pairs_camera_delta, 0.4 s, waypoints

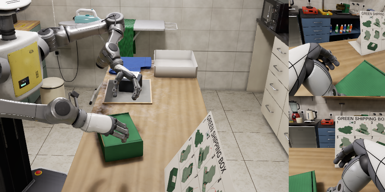R -106 135 1145, 32 50 81, 93 0 -37, 58, tips 12 13 134, 25 87 135, 6 87 135, -11 88 131. L -89 -4 1413, -15 96 -23, -98 -12 14, 69, tips 12 -8 134, 25 -94 135, 7 -93 135, -11 -95 132. Base. Camera 792, 1 -90 -44

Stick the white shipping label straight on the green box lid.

R: position x=+0 y=+0 z=+0 grip=+1 thumb thumb_x=+0 thumb_y=+0 thumb_z=+0 index index_x=+0 index_y=+0 index_z=+0 ring ring_x=+0 ring_y=+0 ring_z=+0 | L: position x=+31 y=-21 z=+17 rotation rx=+3.4 ry=+23.8 rz=-9.1 grip=-1 thumb thumb_x=+0 thumb_y=+0 thumb_z=+0 index index_x=+0 index_y=+0 index_z=+0 middle middle_x=+0 middle_y=+0 middle_z=+0 ring ring_x=+0 ring_y=+0 ring_z=+0 | base forward=+0 left=+0 turn_left=+0.0
